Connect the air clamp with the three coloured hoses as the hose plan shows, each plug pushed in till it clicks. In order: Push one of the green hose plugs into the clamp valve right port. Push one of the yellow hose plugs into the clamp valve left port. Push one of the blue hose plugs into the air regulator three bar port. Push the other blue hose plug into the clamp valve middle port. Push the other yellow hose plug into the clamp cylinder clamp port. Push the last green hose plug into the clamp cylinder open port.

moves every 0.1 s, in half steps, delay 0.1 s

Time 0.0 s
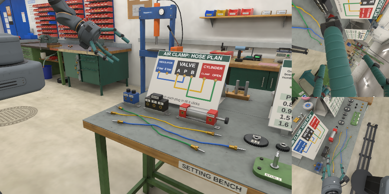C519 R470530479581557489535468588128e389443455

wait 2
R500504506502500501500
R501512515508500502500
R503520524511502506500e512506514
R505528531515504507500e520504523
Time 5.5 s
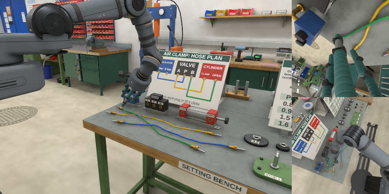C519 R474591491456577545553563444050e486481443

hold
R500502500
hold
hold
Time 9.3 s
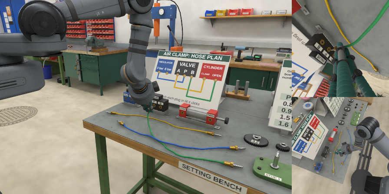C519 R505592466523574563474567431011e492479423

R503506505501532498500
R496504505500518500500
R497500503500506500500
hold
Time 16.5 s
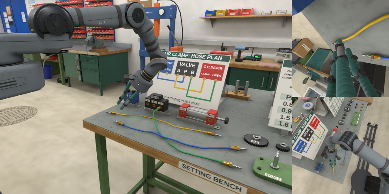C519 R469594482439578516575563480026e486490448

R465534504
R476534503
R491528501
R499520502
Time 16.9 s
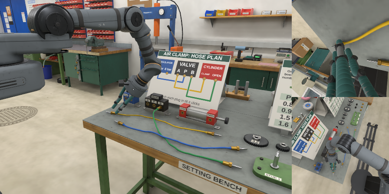C519 R463599483439577515575563481026e484494451

R500512500
hold
hold
R500508500500500500475
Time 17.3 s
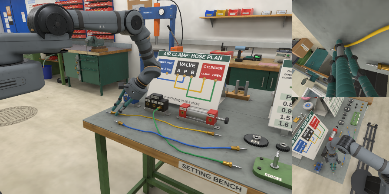C519 R462603483439577515575563481025e484496452

hold
hold
hold
R499502502
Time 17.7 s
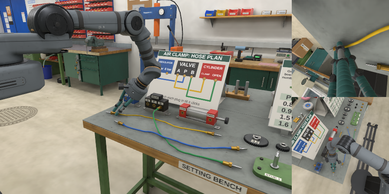C519 R462603483438577515575563481012e484497452

R499500502
R500490500e498490493
R501476498500506500500e500476485
R506456487502520501500
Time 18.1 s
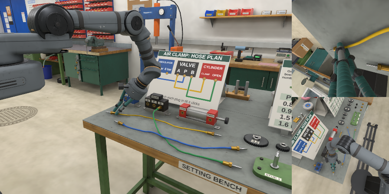C519 R462603483439578515575563481010e483496451

R511446478502534501500
R525454474501546503500
R535472475501552503500
R543488478503554503500
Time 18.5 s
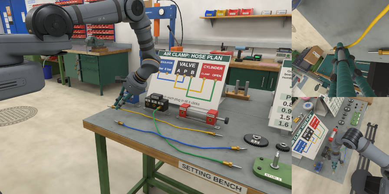C519 R465593479445578530569563465010e486483442

R544498480501554503500
R543500484501556503500
R540500487502554501500
R539502489502554501500
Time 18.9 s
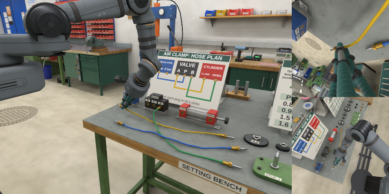C519 R474591475460576551548565441010e490478430

R537502491502554501500
R535502494502556501500
R536500499502556501500
R535502503502556501500
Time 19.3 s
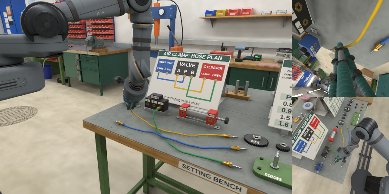C519 R481592473484575564520566428010e490478425

R536502505502556501500e468506521
R532502510503556499500
R528502511503556499500
R520506517501556498500
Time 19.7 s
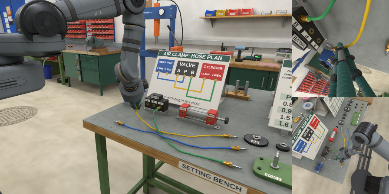C519 R489592474511574566489567427010e485479430

R512508521500554500500
R500506519503544499500
R496504513503532499500
R495502509503518499500
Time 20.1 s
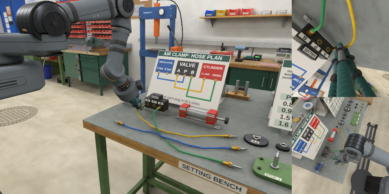C519 R492593477534574558463567436009e474482445

hold
R499500502
R499498502500500500500
hold
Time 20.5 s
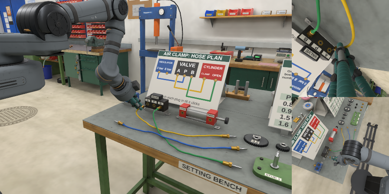C519 R491594478539573556459568440009e469483450

hold
R501500504502504501500
R503500509503506499500
R505500512503506499500
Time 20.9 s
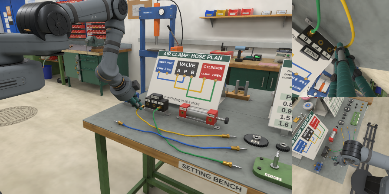C519 R491594479539573556458568440009e469483450

R505498512503504499500
R508498513
R510500514
R507500511
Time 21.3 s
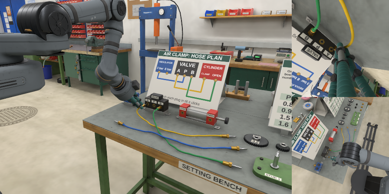C519 R493593481542572556457570443009e467483452

hold
hold
hold
hold
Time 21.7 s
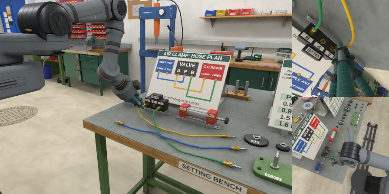C519 R494593482542572556457570443009e468483452

hold
R501500498
hold
hold
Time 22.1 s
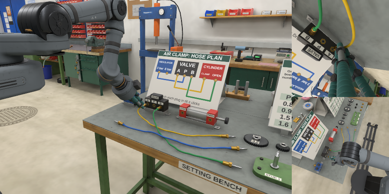C519 R494594482542572556457570443009e468483452

R508500509
R514500521
R518498529
R521498534
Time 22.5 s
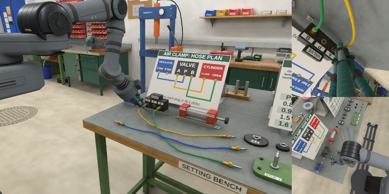C519 R495594483541572555456569442009e469483452

R522498536503500499500
R526498542
R523500539
R514498523
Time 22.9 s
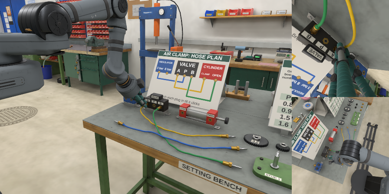C519 R497594487541574554455567441009e470481452

R504498508
R492498491
R491500489
R491500489
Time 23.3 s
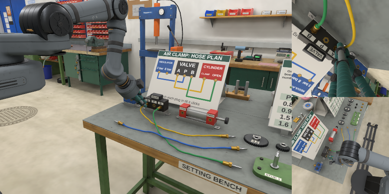C519 R497593487542571556457570443009e469482452

hold
hold
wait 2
R499498497500500500500
hold
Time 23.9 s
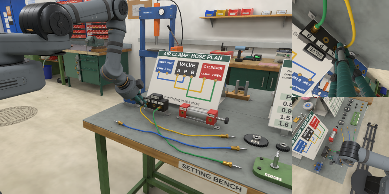C519 R497593486542571556457570443009e469483452

hold
hold
hold
hold
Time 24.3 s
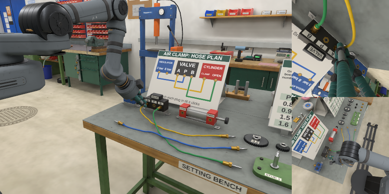C519 R497593486542571556457570443009e469483452

R495498494
R492498491497500501500
R490498491
hold
hold
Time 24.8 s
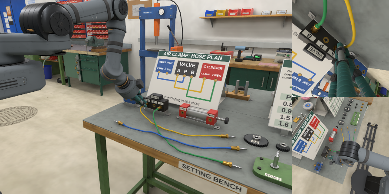C519 R497593486542571556457570443009e469482452

hold
R491496489499500502517
R490492486
R488472484498494499500
R489456482498488499500
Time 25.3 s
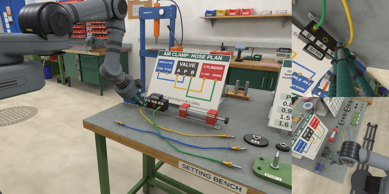C519 R495592485542571556457570443018e468482452

R487454475497472501500
R488462465497454501500
R490476453497444501500
R490488444497442501500
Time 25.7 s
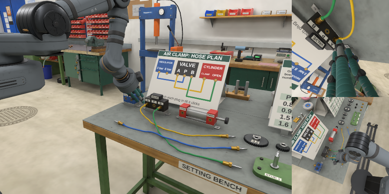C519 R492583480531572562469569434026e474472441

R490496440497440501500
R489498436496440501500
R490496432496440501500
R490496432497440501500
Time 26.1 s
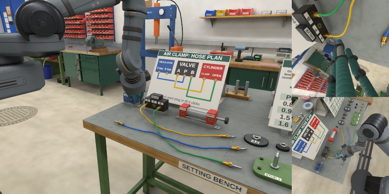C519 R489582467502574567500567426026e487468418

R490500432496440499500
R489506436496440499500
R485518449496440501500
R479532462494440500500
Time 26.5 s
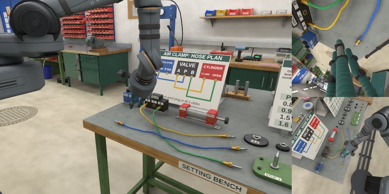C519 R487581453474575561533566432026e494468405

R477546480494442498500
R477550495494446498500
R482542503496462499500
R490526505496480499500
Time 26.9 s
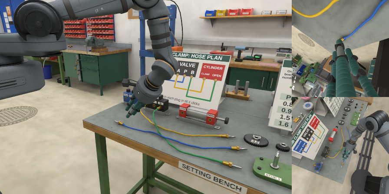C519 R482589447452577542558564450026e497478410

R495512503498492499500
hold
hold
hold
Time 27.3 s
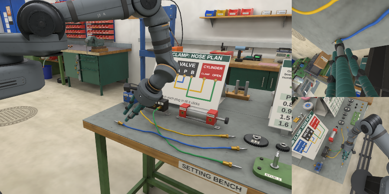C519 R480593448448577537563563455026e498481414

R490508505
R480518510
R472528514501502498500
R472536514
